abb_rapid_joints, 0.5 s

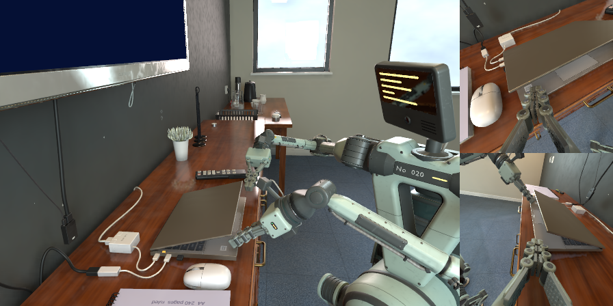R joints 112 129 -97 129 -55 53 -42, 400 -399 47, 76 50 -42, 55 -84 -1, 0. L joints 80 12 -68 89 -110 60 11, 618 -196 33, 35 -68 -64, -89 -45 0, 0. Torso joints 237. Camera 1024 309 463, -58 -75 -31, -79 61 -2
T_ROB_R: MoveAbsJ [112.0,129.3,-97.4,128.6,-55.1,52.6,-41.9], vmax, fine, tool0;
T_ROB_R: g_MoveTo 0.0;
T_ROB_L: MoveAbsJ [79.6,12.4,-67.6,89.2,-109.7,60.4,10.7], vmax, fine, tool0;
T_ROB_L: g_MoveTo 0.0;
Set_torso [236.8];

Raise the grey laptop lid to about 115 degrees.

T_ROB_R: MoveAbsJ [112.0,122.4,-98.5,126.4,-57.6,48.8,-37.8], vmax, fine, tool0;
T_ROB_R: g_MoveTo 0.3;
T_ROB_L: MoveAbsJ [78.5,10.9,-68.7,86.9,-110.9,58.8,10.1], vmax, fine, tool0;
T_ROB_L: g_MoveTo 0.1;
Set_torso [235.9];
